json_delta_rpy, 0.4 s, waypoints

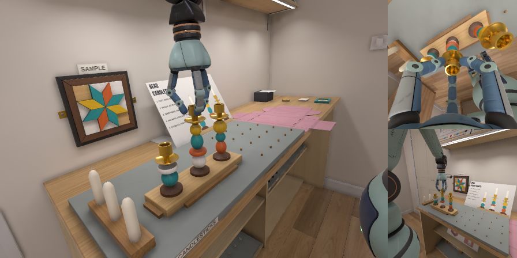R 405 99 1015, 0 0 -100, -86 -51 0, 32, tips 0 -24 146, 21 12 146, -21 12 146. Base. Camera 87 421 1109, 68 -67 -31, -72 -69 -9

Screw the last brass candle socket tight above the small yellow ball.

{"arm": {"position": {"x": 0.0, "y": 0.0, "z": 1.8}, "rotation": {"roll": 0.0, "pitch": 0.0, "yaw": 17.7}, "grip": 0.24, "thumb": {"thumb_x": 0.0, "thumb_y": -0.6, "thumb_z": 0.0}, "index": {"index_x": -0.4, "index_y": -0.1, "index_z": -0.1}, "middle": {"middle_x": -0.9, "middle_y": 0.9, "middle_z": 0.0}}, "base": {"forward": 0.0, "left": -0.1, "turn_left": 0.0}}
